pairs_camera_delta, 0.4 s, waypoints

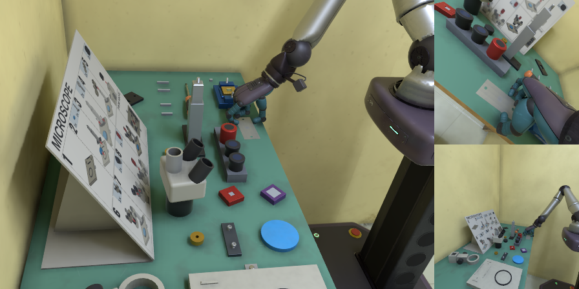R 76 -54 1180, -11 79 60, -95 9 -29, 24, tips 16 20 106, 17 74 107, 7 45 63, -10 43 56, -22 42 51. Base. Camera 637, 10 -80 -59

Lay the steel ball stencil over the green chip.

position x=+0 y=-1 z=+3 rotation rx=-0.1 ry=+0.4 rz=+0.3 grip=-15 thumb thumb_x=+0 thumb_y=+6 thumb_z=-1 index index_x=+0 index_y=-6 index_z=-2 middle middle_x=+0 middle_y=+0 middle_z=+0 ring ring_x=+0 ring_y=+0 ring_z=+0 little little_x=+1 little_y=-1 little_z=+1 | base forward=+0 left=+0 turn_left=+0.0
